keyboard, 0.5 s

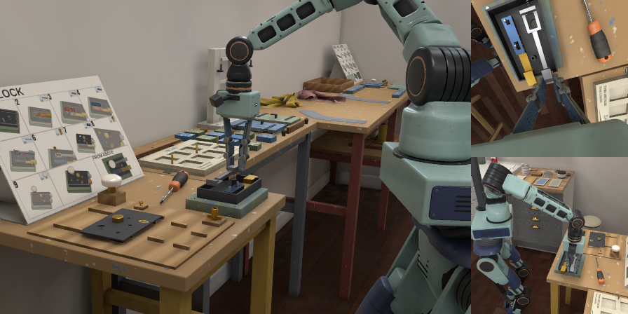R 15 359 1358, 0 100 1, -91 0 42, 19. Base. Camera 429, 1 25 97, 100 -4 0

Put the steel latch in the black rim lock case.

> a2 f6 w2 k1 x10
